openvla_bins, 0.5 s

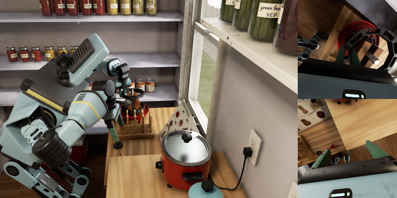R -132 139 1112, 25 87 42, -7 45 -89, 110. L -188 -29 1807, -7 80 60, 91 -19 36, 17. Base. Camera 1004, 1 -89 -46

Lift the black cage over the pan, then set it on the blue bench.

128 128 128 128 128 128 255 130 128 124 138 126 133 19 128 128 128
